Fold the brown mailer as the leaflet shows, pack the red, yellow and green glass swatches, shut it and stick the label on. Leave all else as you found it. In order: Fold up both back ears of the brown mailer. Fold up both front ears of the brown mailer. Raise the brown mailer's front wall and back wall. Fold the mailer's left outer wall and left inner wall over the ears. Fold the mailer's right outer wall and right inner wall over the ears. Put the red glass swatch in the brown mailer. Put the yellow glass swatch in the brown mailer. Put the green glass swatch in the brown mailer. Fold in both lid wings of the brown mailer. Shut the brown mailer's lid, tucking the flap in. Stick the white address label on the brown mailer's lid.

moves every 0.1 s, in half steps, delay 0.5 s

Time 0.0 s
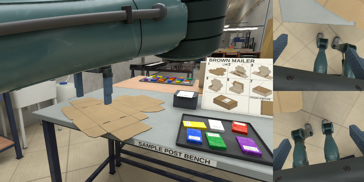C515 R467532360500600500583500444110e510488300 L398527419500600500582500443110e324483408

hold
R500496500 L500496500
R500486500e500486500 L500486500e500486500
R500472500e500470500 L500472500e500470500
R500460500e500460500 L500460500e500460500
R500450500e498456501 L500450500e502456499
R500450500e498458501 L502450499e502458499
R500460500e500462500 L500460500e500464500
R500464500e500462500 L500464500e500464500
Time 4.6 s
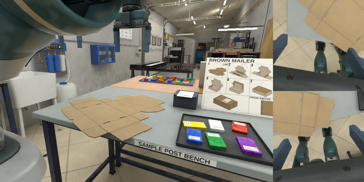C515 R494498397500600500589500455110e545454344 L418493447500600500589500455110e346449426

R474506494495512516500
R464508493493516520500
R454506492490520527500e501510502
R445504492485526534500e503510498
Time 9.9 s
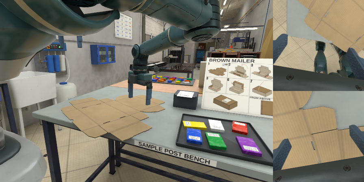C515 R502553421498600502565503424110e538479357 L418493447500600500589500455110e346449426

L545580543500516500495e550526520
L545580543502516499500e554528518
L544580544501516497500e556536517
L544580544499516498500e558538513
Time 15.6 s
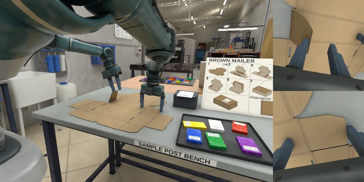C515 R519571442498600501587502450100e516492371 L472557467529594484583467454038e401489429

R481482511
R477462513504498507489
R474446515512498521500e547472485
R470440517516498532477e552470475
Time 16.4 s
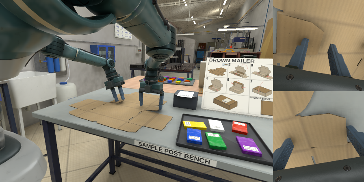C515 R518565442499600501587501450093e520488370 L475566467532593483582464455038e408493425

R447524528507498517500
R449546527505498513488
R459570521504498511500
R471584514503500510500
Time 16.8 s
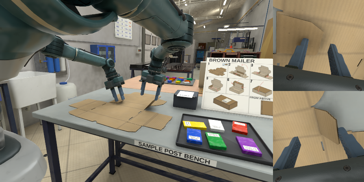C515 R513553445481597512585522452062e526484366 L475566467532593483581464454038e407493425

R475558517505500509500
R485546511 L505518493
R494530506501500502500
R498516505
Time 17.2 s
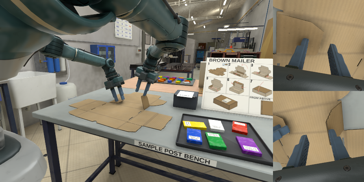C515 R502555451472595516583532454038e519490370 L475566467532593483581464454037e407493425

hold
R500512504500500500500 L505514493497502499500
R507496501496500493500 L498496497501502506500
R514478497493500483491 L488476502506500515491
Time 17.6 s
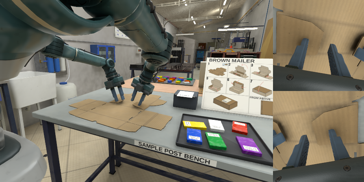C515 R498567453468593518581537455038e512495372 L475567467532593483581464454038e407493425

R522468490489500476500 L476464511510500522500e488458516
R527466482484500472480 L470462517515500526483
R535468480484500472500 L465468520516500528500
R543474478486500476489e512466500 L458472524514500524489
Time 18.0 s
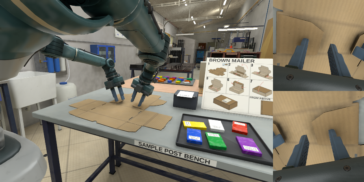C515 R498567453469593517581536454038e511494372 L475566467531594484582465454038e406493426

R543482478490500483500 L458480524510500517500
R538492478493500488496 L465490520505500513497
R526494485496500493500 L476494514502500508500
R516496491498500497500 L484494509502500503503
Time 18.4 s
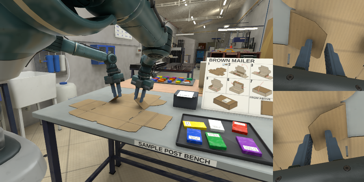C515 R503560451486599508586516452017e513488374 L470560469514599493586484451017e405484429

R507498496499500498503
hold
hold
hold
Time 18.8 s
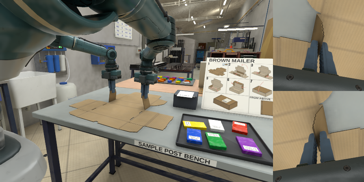C515 R512556446499600501587502451005e517484372 L461556474501600499587498451005e403481430

hold
hold
R502476499500500500511 L500476500500500500510
R502454496500500500524 L499456498500500500524
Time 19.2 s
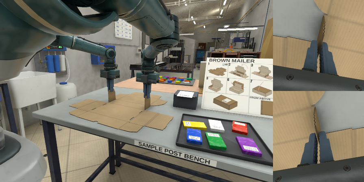C515 R513556445500600500587500451006e517483372 L460555474501600500587499451006e402481430

R497462483 L489464488
R492490465500500500526 L479490475500500500526
R490502458501500502500 L472502470
R487502457501500502521e541490470 L470502467499500498522e448484514
R486502455499500503500e535488473 L469502465
R485506453499500503515 L467506461497500499516
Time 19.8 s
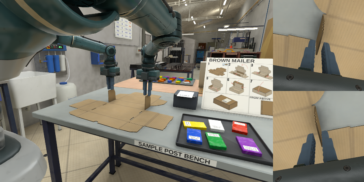C515 R513550444500600501587501451023e522480370 L460549474501600500587499451022e398477432

R481518442 L461518451497500499500
R474528430500500500512 L456528442499500498512
R469536421 L450536432e440502500
R467540418501500502512 L447540427497500499511e441500497
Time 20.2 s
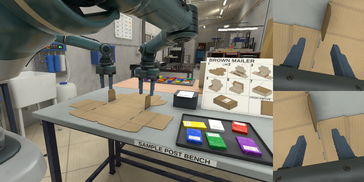C515 R510550435499600501587501451057e531478364 L453549467501600500587499451057e387474435

R466542416e527514462 L446542425
R465542414498500501512e521512468 L446542425500500500511
R463540415e517514470 L446542425500500500500
R465542419e514524472 L448544428498500501503
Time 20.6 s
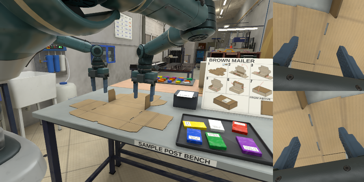C515 R505554422499600502587502451078e539479355 L444553456502600500587498451078e374474435

R479538447e506520483 L466538453
R489534476e500516496 L487534477e490524494
R490522499 L504522491e502518499
R483510507 L514510492
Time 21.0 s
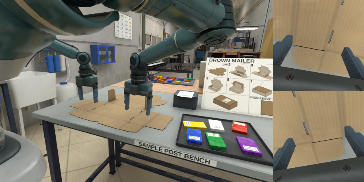C515 R498563403498600502587503451099e544483347 L432562440503600499587497451098e362475434

R483504510501500502500 L517504493
R487504510 L511504496
hold
L509504495499500498500
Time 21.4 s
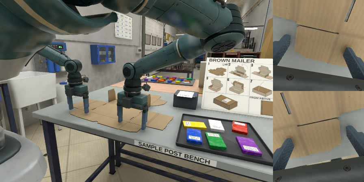C515 R493571394498600501587503451099e544486346 L426570431502600499587497451100e359479433

hold
R491504508502500503500
L507502496500500500500
R492508507 L509496495503500505500
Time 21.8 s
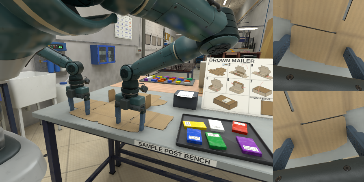C515 R492571394499600501587502451100e543487347 L428571430502600499587498451100e361480433

R494510506 L511484496505500509496
L517464493498500497500
R494512506 L525444488488502479485
L528440484483502470500
L537446479480502465478
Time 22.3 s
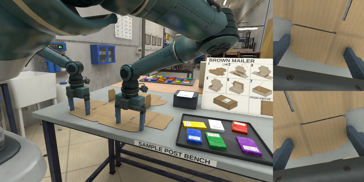C515 R492571394499600501587502451100e543487347 L428570430500600500587500451101e362480433

L543462478482502469500
L548476475484502472477e486498496
L548498475487502477500
L548518475488502484481
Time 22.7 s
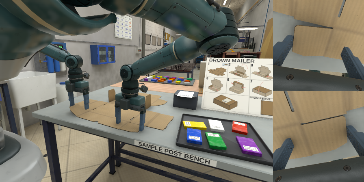C515 R492571394499600501587502451100e543487347 L429560429507600497587492451085e356476432

L548542475490500487500
L544560477493500488495
R496510505 L529578486495500491500
L528560489496502489500
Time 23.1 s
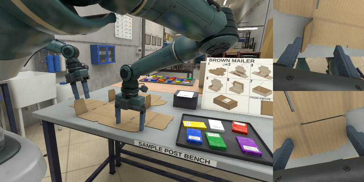C515 R492571394499600501587502451100e543487347 L437550425523597488584474453054e353474431

R496506505 L517550490
R494504506 L509542495
R491500508499500498500 L503524498
R487494510497500495500
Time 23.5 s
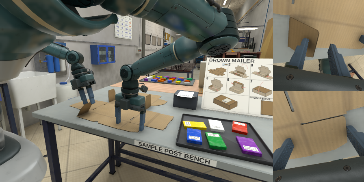C515 R492571394499600501587502451100e543487347 L446560420530594483582465454038e360481432

R482476513501500502500
R478456515507500512487 L502518499
R473442518514498524500e522478474
R470440520516498532472e528480461
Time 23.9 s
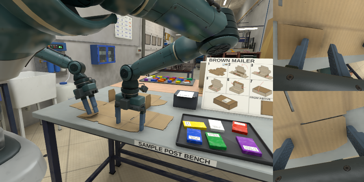C515 R492571394500600500587500451100e542487348 L448567419532593483581463454037e362485432

R461448524517498534500e521490468
R456466527518500531475 L505518497495500496500
R453486527515498526500
R453506527510498522479
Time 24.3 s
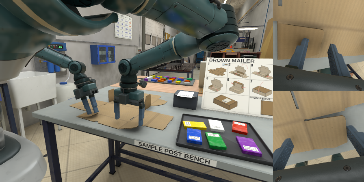C515 R491563395496600503587505451092e544483346 L448567419531593483581464453038e362485432

R451530528507498517500 L505518497
R453550527505500513490
R464570522504500511500
R471572521507500512500
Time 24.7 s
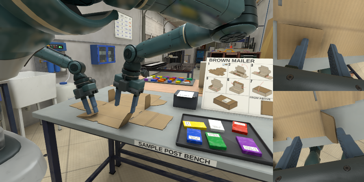C515 R484552399479597513584524452058e547480341 L448567419532593483581464454037e362485432

R478554515
R489546509502500503500e488520507
R494528506
R499514503
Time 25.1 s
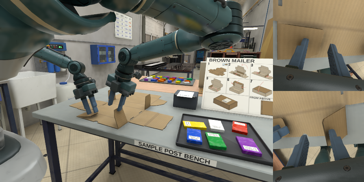C515 R474559404470594516582534454039e543488346 L448567419532593482581464454037e362485432

hold
R499510503500500500500 L505514497497500499500
R506494499496500493500 L497496502501500506500
R513476495491500484490 L486476508508500514491e508472507
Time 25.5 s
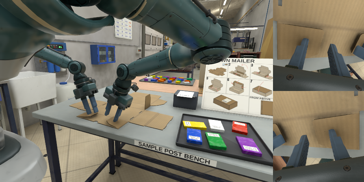C515 R471567406468593519581537455039e541492348 L448567419532593483581464454038e362485432

R522466490486500476500 L476464514513500523500e515456510
R528466484484500472479 L471462514515500526482
R537472479484500472500 L465468520515498526500
R541474479486500476490 L461474524514500524490
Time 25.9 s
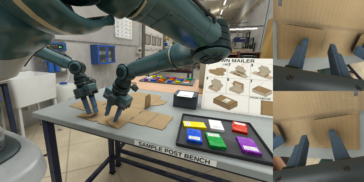C515 R472567406470594517582535454039e540492348 L447566419529594483582466453037e363484432

R541482479490500483500 L460482523511500519500
R538490481493500488496 L465490520507500512497
R526494485496500493500 L474492515504500507500
R516496491498500497503 L484496509502500503503
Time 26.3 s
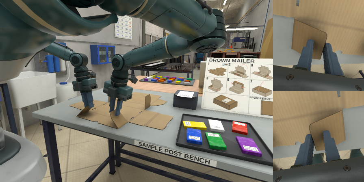C515 R478560403489599507586513452016e539484353 L441559422512599494586487451015e366476434

L491498505
R502500499499500498500
hold
hold
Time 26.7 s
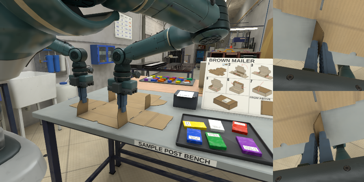C515 R485557398499600501587502451005e541480352 L434556427501600500587499451005e364472434

hold
hold
R503476498500498500509e505480497 L507476501500500500509
R505454497500494500516 L513456502500500500520
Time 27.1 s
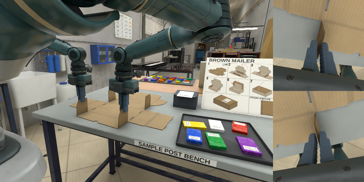C515 R486556398500600500587500451007e541480352 L433555427501600500587499451007e363472434

R503464498500482500500 L526464506
R502490499500470500510 L535488512499500503516
R503500501500464500500 L540500518
R503500501500464500507 L542502517500500500513
R500500500500464500500 L542502517e540498505
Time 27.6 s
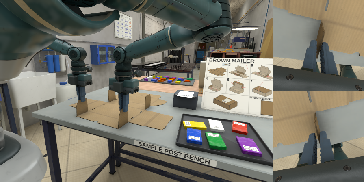C515 R487553398500600501588500452017e542476351 L434552428501600500587499451018e363470434

R500500500500464500507 L540500518500500500512
R500500500500462500500 L540500518
R502500499500464500508 L539502517502500499509
R502500499500464500500e498490504 L536506514
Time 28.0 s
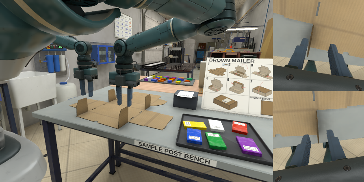C515 R487550397500600500596500473036e542475351 L441549430500600500587500451043e371470435

R500500500500464500507 L535510512500500500506
R499498503502464499500 L529514511
R501500502502464499508 L526516509500500500504
R502500499500464500500 L521520504
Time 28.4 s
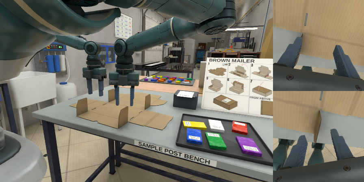C515 R487549398500600500600500501049e542475351 L450549434500600500587500451063e380470435

R502500499500464500507 L519524501501500497503
R501500502500464500500 L517528502
R500500500500464500508 L515528503500500500503
R500498500500464500500 L516526500
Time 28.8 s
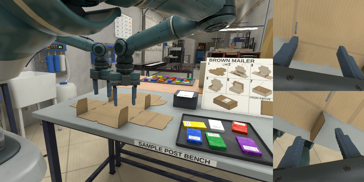C515 R487549398500600500596500528064e542473351 L457551437499600500587500451076e387473435

R500498500500464500507 L516526500500500500503
R500500500500464500500e498492504 L516526500
R500500500500464500507 L517526502502500499503e524510493
R502500499500466500500 L517526502
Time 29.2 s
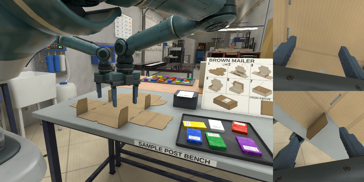C515 R487549398500600500585500553079e542473351 L461557437500600500587500451083e391477434

R503502501502468499500 L514526501
R501516502502476499500 L510528501
R498528501500486500500 L505524502
R500536500 L502524499
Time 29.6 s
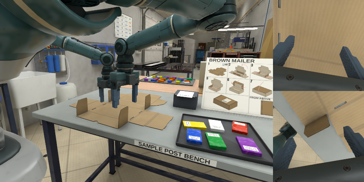C515 R487549398500600500567500574094e542472352 L465562437500600500587500451089e396480432

R500540500 L500522500
R501532502 L500516500
R501522502 L500518500
hold
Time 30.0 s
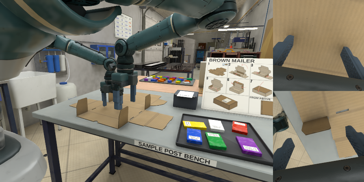C515 R488551398500600500550500587097e542473352 L468568438500600500587500451089e399484431

R501504502
hold
hold
hold
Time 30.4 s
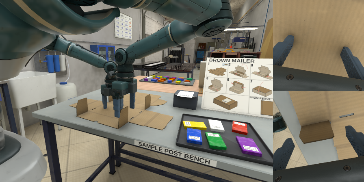C515 R488558398500600500549500587097e541477353 L468570438501600500587500451089e400485430

hold
R502502503
hold
R502502503
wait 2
R503494505500500500492
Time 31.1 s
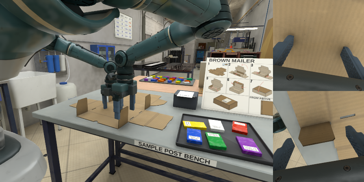C515 R488559398500600500549500587097e541477353 L468570438501600500587500451089e400485430

R505486509500500500477
R509480511
R511476515498500501474
R512476521
R517478530500500500489
R526482545
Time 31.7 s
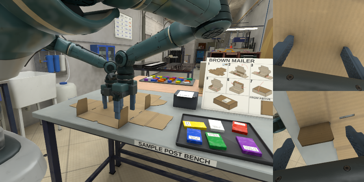C515 R488558398500600501549499587093e541477353 L468570438501600500587500451089e400485430

R535488561e493486511
R539500568
R539516568
R536532563
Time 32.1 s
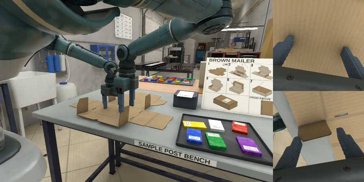C515 R490553401499600499549501587060e541474353 L468570438501600500587500451089e400485430

R532542553
R523544537
R515542522
R507534508
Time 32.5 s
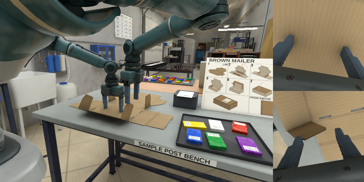C515 R496549413499600499549501587060e538473356 L468570438501600501587500451088e400485430

R501524497
R495512487
R489502476
R481492462
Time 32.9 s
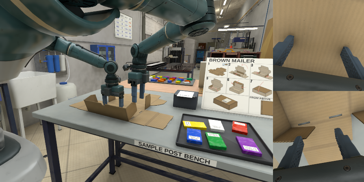C515 R502553423499600499549501587059e534477360 L468570438501600501587500451088e400485430

R474484450502500499503e522476478
R472486447
R476490454500500500514
R493486483
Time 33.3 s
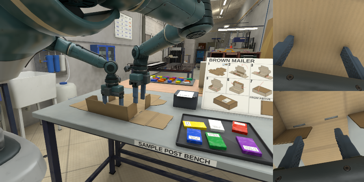C515 R502553423499600500549500587059e535476359 L468570438501600501587500451088e400485430

R510484517500500500517
R527490547497500499500
R537500569496500500514
R543506584497500502500
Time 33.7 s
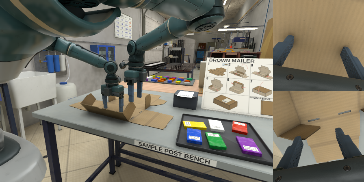C515 R496549413500600501549500587066e540472355 L468570438501600501587500451088e400485430

R549510590497500502511e452516546
R547512586497500502500e442516551
R543514579495500503503
R532518556493500504500
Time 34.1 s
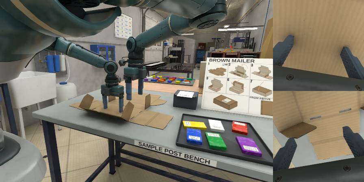C515 R499546418500600500549500587092e537472358 L468570438501600501587500451088e400485430

R516524528490498506500
R507530512486498508500
R501526502486500508500
R492508486
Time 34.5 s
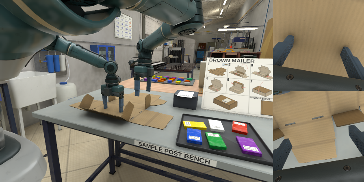C515 R509547436498600496549504587110e524476369 L468570438501600500587500451088e400485430

R486494476
R483486462502500499500
R474486455503500498500
R469488446e563474457
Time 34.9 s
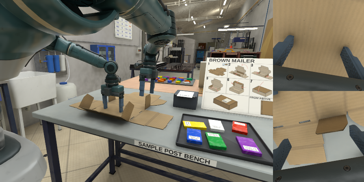C515 R512552442492599487548515586110e509483376 L468570438501600500587500451088e400485430

R468492440497500502500e547476466
R466498436488500507500
R466506436479500512500
R468516440471500514500
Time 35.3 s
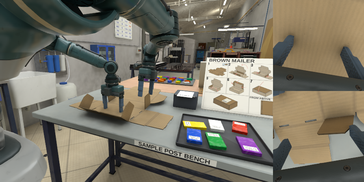C515 R509550436493599488548514586110e524479369 L468570438501600500587500451088e400485430

R469526442468500516500
R476532454
R488534470495500503500
R498528488503500498500
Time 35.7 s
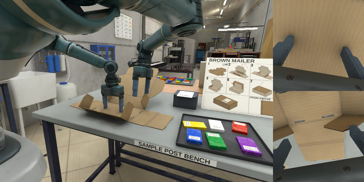C515 R503547424491599486548517586110e531476363 L468570438501600500587500451089e400485430

R503522501504500495483
R507520508499500498500
R509518511493500504472
R509518511490500506500
